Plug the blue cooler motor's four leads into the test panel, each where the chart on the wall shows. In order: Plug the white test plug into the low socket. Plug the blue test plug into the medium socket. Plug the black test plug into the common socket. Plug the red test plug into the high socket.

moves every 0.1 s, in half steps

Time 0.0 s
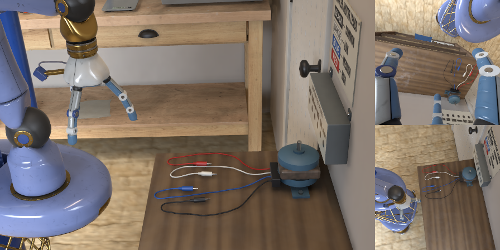C529 R443638503500600500538501592142t500418647i571541647m429541647e377586550

hold
B499500505
B496500518
B493500535
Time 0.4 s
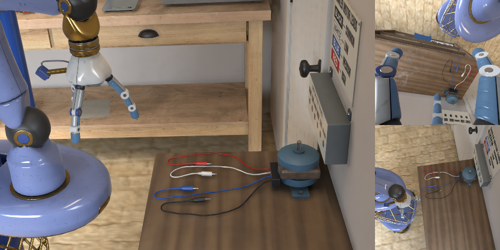C529 R444638506499600500535500594142t500418647i571541647m429541647e376586550

B490500550
B488499560
B487499565
B486499565
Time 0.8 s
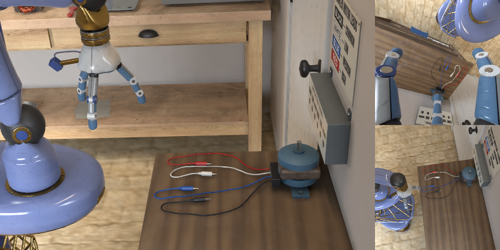C529 R448638521500600500517501598142t500418647i571541647m429541647e374586552

B487499560
B490500550
B493500535
B497500517
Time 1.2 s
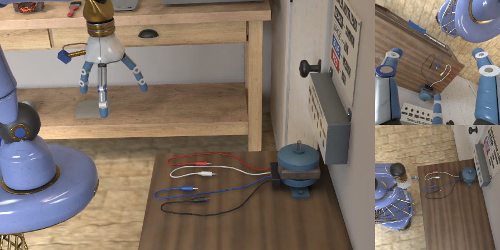C529 R449638532500600499504501600142t500418647i571541647m429541647e371586553

hold
hold
hold
hold
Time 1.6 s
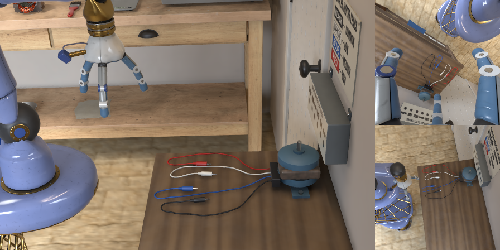C529 R449638532500600499504501600142t500418647i571541647m429541647e371586553

hold
hold
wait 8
R507512509502514502500t500502500i499499500m501499500
R515524515504530504500t500507500i494497500m506497500
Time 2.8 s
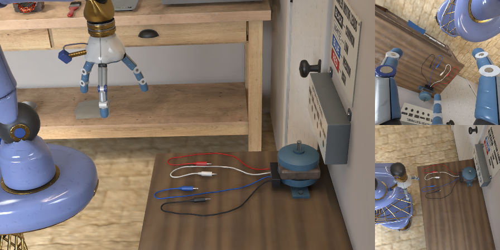C529 R449639533499600500508500600142t500419647i571541647m429541647e371586554

R520530520504536506500t500512500i490494500m510494500
R518530520506536504500t500511500i490495500m510495500
R518530520506538504500t500509500i491495500m509495500
R518530520506538504500t500506500i491495500m509495500
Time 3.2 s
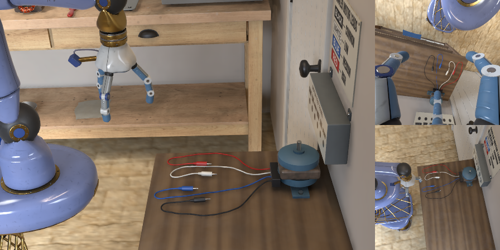C529 R453646537495600504535498593121t500432647i559534647m441534647e377585556

R518530520506536502500t500505500i491494500m509494500
R518530520508536503500t500505500i491495500m509495500
R518530520508538503500t500506500i491495500m509495500
R518530520508536503500t500507500i491495500m509495500
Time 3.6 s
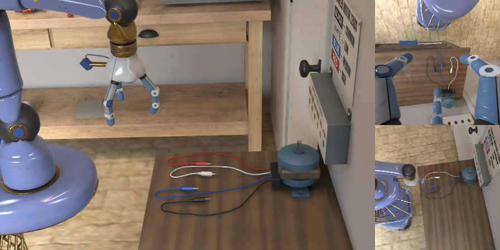C529 R457653542495599510560495580100t500438647i549528647m451528647e382585558

R517528517508536501500t500508500i491494500m510494500
R517530517508538501500t500508500i490494497m510494497
R518530520506538500500t500508500i490494493m510494493
R518530520506536500500t500508499i490494489m510494488
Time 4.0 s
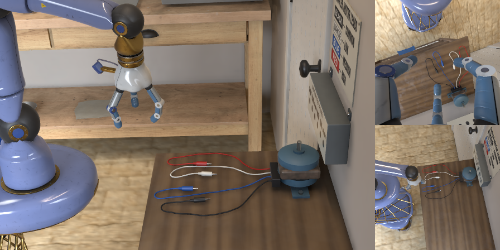C529 R461658545497599516578492562078t500447647i539522646m462522646e385585559

R516530519508536501500t500509499i489494488m510494488
R516530519508536499500t500511493i490494492m510494492
R516530519508536499500t500512490i490495496m510494497
R516530519508538499500t500512488i492496499m508495499
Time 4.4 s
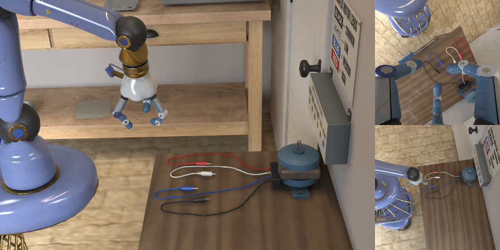C529 R465666550502598522593490535047t500461641i524514633m476514633e387585559

R516530519506538496500t500511492m505497500
R516530519506536496500t500509496
R516530519506536496500t500507499
R516530519506538496500t500505499
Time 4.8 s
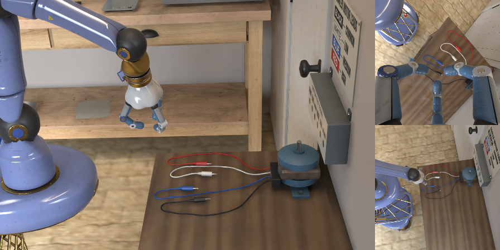C529 R469673555511596525599487507031t500473633i519512633m481511633e388585560

R514530519506538495500t500504500
R514530519506536495500t500503500
R516532519506536495500t500502500
R516532519506538495500
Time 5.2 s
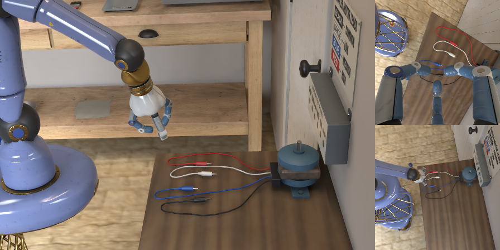C529 R473680559521595525597484479028t500478633i519511633m481511633e388585560

R514530519504538494500
R514530519504536494500
R516532519505536492500
R516532519505538492500
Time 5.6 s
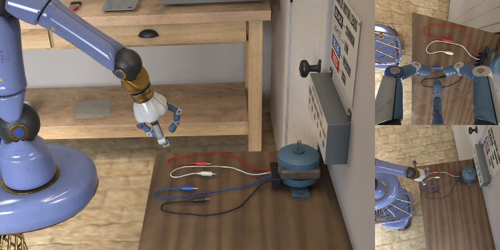C529 R476687563531593521586482452028t500478633i519511633m481511633e388585561

R514530521503538492500
R514532521503538492500
R516532521503536492500
R516532519502536494500
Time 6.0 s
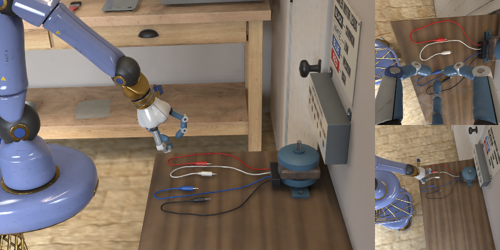C529 R480694567541591512568479430028t500478633i519511633m481511633e391585563

R514534519500538494500
R514532519499538492500
R514534519501538492500
R516534521501536492500e533512565
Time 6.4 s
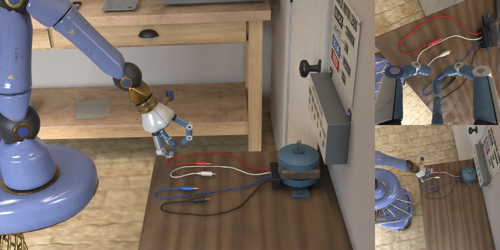C529 R484701571547588501545477414028t500478633i519511633m481511633e397587568

R516538521500530494500
R518540522498522494500
R519538518
R515530515
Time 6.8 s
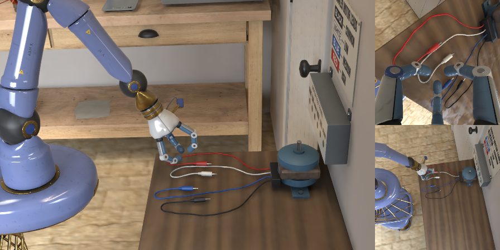C529 R488709576550586492530475408028t500478633i519511633m481511633e405591583

R505518506
hold
hold
hold
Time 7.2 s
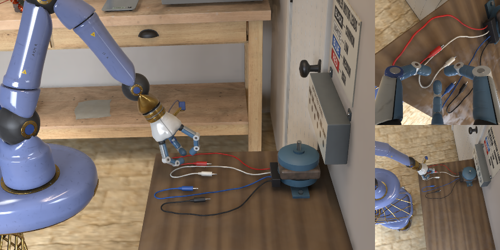C529 R488711576550586492530475408028t500478633i519511633m481511633e407592584

R509506509
R519512516
R526522520500498502500
R526528522
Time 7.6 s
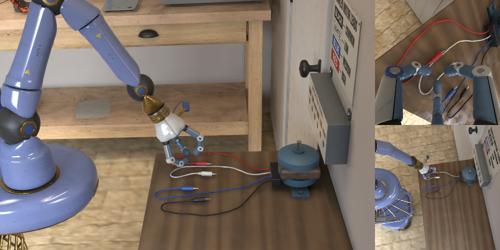C529 R491713579549587492530475408028t500478633i519511633m481511633e412594587

R522532520502498500500
R515532515
R508526505
R504518502500498500500
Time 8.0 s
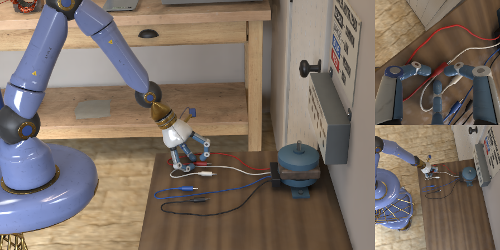C529 R495721582549587493531475408028t500478633i519511633m481511633e419598589

R500510500
R500506500
hold
hold
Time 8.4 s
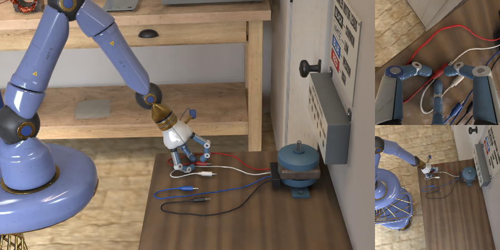C529 R495721582549587494532476408027t500479632i519511633m482512632e419599589

Rt500504501i496497500m503497501
hold
Ri496497500m503497501
Rt500503501i495497500m503497501
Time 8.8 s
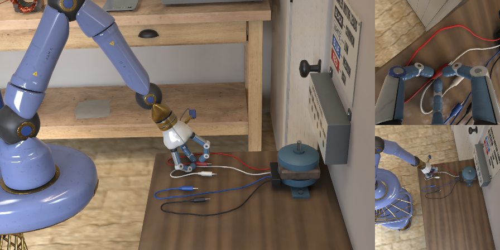C529 R495721583549587494532476408019t500483632i516509633m486509632e419599589

Rt500503500m504497500
Rt500504500m504497500
R498506500500500500500t500504500i495497500m505497500
Rt500504500
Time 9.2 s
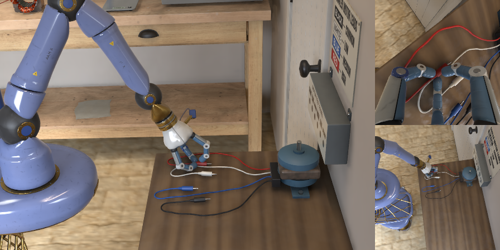C529 R496721583550587494532475408012t500487633i516508633m489506633e419599589

Rt500504500m505497500
Rt500500499i494498499m505497499
Ri494497499m501499499
hold
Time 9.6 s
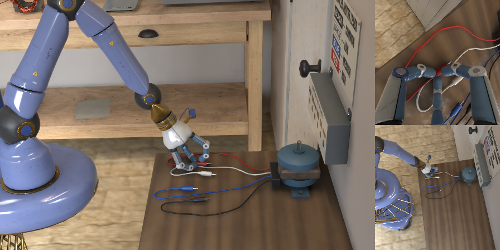C529 R495721582550586494532475408012t500487633i516508634m490506634e419599589

hold
Ri494498499
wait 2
Ri497499499m503498498
Rt500503498i494498496m505497496
Ri493497496m506496495
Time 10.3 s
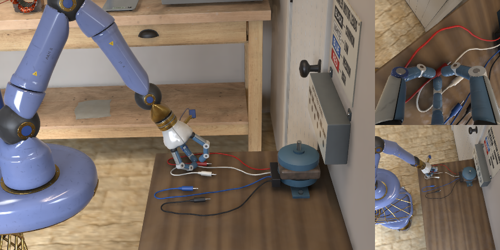C529 R495721583550586494532475408012t500487632i515508633m490506634e419599589

Rt500504498m506496495
Rt500504498i493497497m507495495
Ri494497498
Rt500505497i494497498m508494494
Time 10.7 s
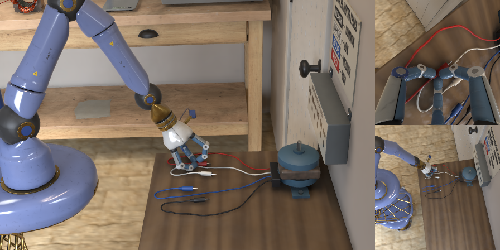C529 R495722583550587494532475408008t500488632i511506629m491506633e419599589

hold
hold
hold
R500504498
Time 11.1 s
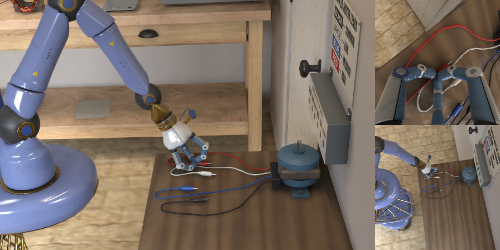C529 R495722583549587494532475408005t500488632i508504628m492506633e419599589

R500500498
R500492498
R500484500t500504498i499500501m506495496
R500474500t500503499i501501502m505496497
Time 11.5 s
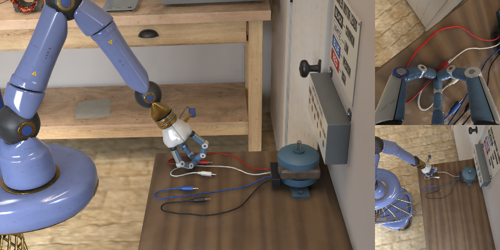C529 R495719582549587494532475408003t500489632i507504628m493506633e418598589

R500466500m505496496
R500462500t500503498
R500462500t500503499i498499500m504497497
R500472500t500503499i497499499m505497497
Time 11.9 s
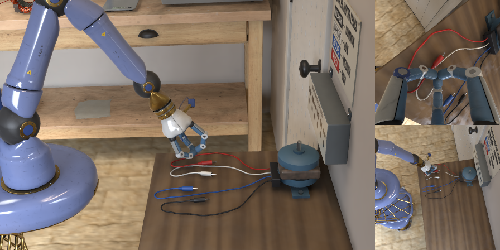C529 R495711582549587494532476408000t500491631i508504630m495503631e412595587

Rt500503502i498500503m502498502
Rt500503501i498499502
Rt500504501i497499502m501498501
R498498494t500496499i502502500m495502499
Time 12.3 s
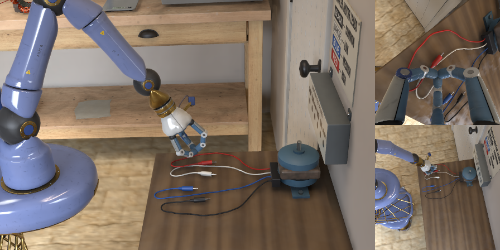C529 R495711582549587494532475408000t500492634i508504633m494504635e411594587

R498494480t500490500i507505499m490505498
R495490461500502500500t500486499i511507499m487507498
R492486445500504500500
R491488435500504500500
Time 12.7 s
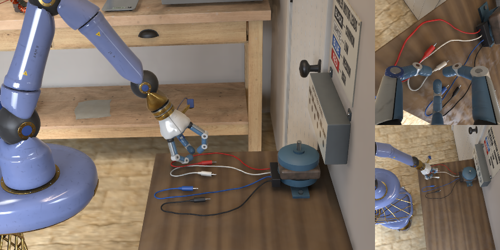C529 R494708573549587493530475408025t500479633i517511632m482510632e410592581

R492496431500504500500i503501500
R493506439498504500500
R495518463498504500500
R499524486
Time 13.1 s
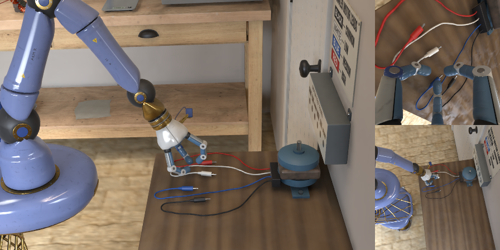C529 R493711563549587491528475407028t500478633i519511632m481511632e411591574

R500516496
hold
hold
R500500500
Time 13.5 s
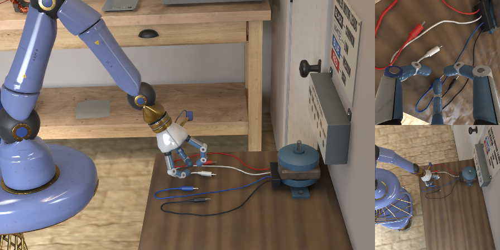C529 R493712563549587491528475407028t500478633i519511632m481511632e413592574

R504502502
R513510515500504500500
R522520530500508500500
R525532536500510500500
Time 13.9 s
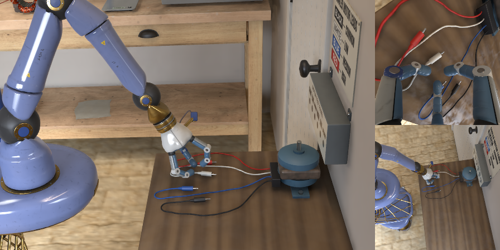C529 R496715567549587489524475406028t500478633i519511632m481511632e416594579

R522538530500510498500
R513536517
R505526506
R500514500502500500500
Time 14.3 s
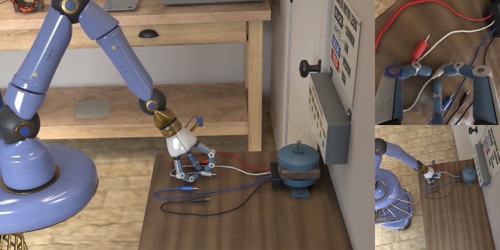C529 R498721570549586488521475405028t500478632i519511632m481511632e422599586

hold
hold
Rt500501500i499500500m499499501
Rt500505500i496498500m503497501
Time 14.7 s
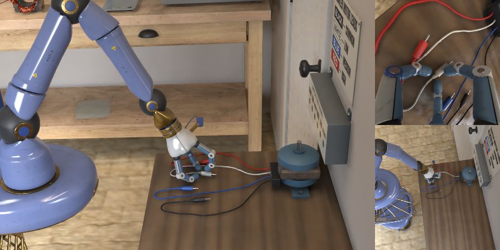C529 R498721570549587489521476405027t500479632i519511632m482512632e423599584

hold
Ri496498500
Rt500503501i496498500m503497501
Rt500503501i496498500m503497501
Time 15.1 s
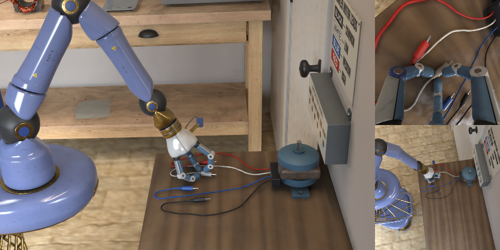C529 R498722570549587488521475405017t500484632i515509632m486509632e423599585

Rt500503500i496497500
Rt500504500m504497500
Rt500504500i496497501m504497500
Rt500504500i500500501m504497500
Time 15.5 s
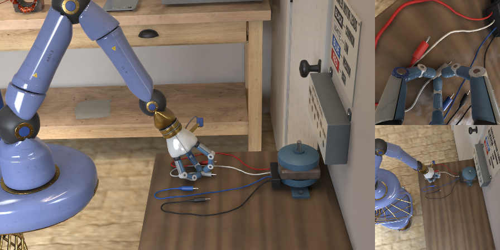C529 R498721570549586488520475405011t500488633i514509633m490506633e423599585

Rt500499500m504497500
Rt500502498i498498498m502498497
Rt500503497i494496497m505497496
Ri494496497m504497496
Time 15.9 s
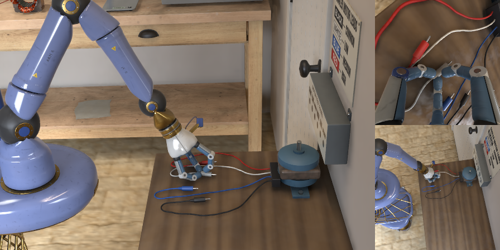C529 R498722570549586488520475405011t500488632i514509631m491506633e423599585

hold
Ri496498499
hold
Rt500504497m505496495
Rt500505497i497499500m506495494
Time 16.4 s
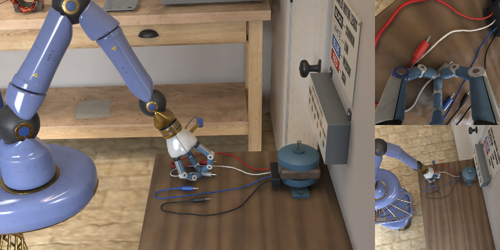C529 R498722570549586488520475405009t500488632i512507630m491506633e423599585

R500502500
R500498500
R500490500
R500484500i498499501m506495495
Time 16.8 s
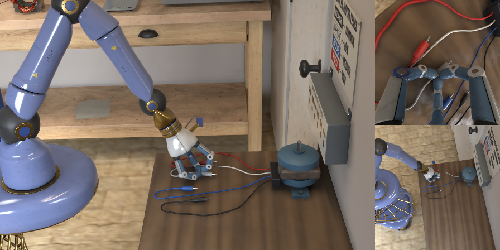C529 R498721570549587488521475405007t500489632i511507630m491506632e422599585

R500474500t500503498i500500501m505496496
R500464500i498498499m505497497
R500460500
R500464500
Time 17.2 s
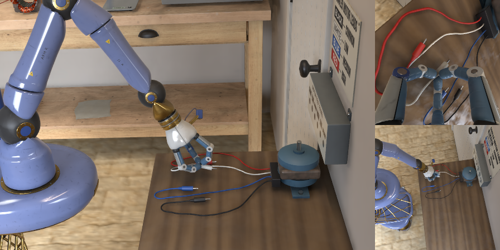C529 R498714570549587488521475405006t500489632i510506630m491506632e417596584

R500476500
R500490500
hold
hold
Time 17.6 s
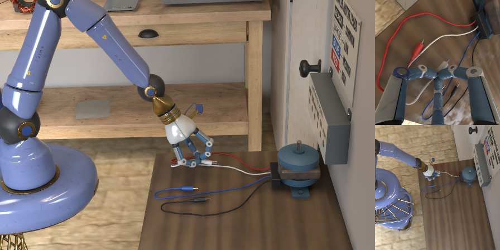C529 R498711570549587488521475405005t500489632i510505630m492506632e414595584

R505478490
R510456481498498498500
R518438477496496496500
R528430480496496496500
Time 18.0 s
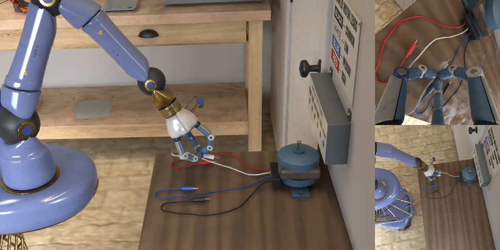C529 R501703567550586488522474406005t500489632i510505630m492506632e410592581

R541424487495494494500
R555422494495494492500
R566426503495494492500
R573434512495492492500
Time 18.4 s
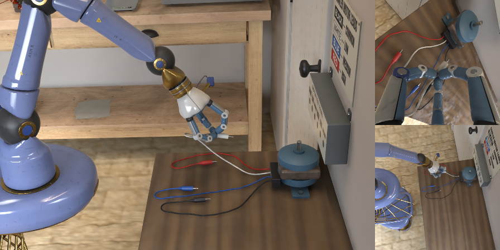C529 R512686565555583487524469408005t500489632i510505630m492506632e408591579

R581444519495492490500t500504498i498499500m505496496
R585452521495494490500i499500500
R589464521495492490500i498499500m505495496
R593476520495492490500t500505497i497498498m507495495
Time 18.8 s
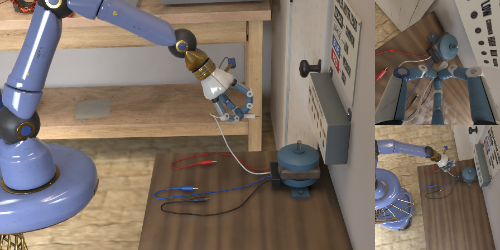C529 R528676569560579487527465410005t500490632i510505630m492506632e417595582

R595488518497494492500i496498498
R591500517498496494500t500506497
R577508512m507494495
R563512509
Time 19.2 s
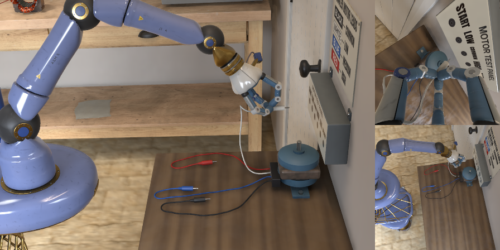C529 R549675573563576487529462412002t500491632i507504629m493507633e431605585

R550510506
R536510507
R518506503i499499500m506494495
R506500500t500504498i500500501m505494496
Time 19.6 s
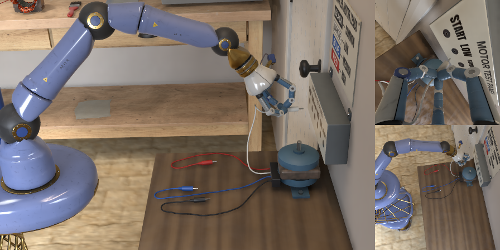C529 R557677575564576488529462412002t500491632i507504629m493507633e438611585

hold
hold
Ri499500500
R502500500
R512500501496502500500
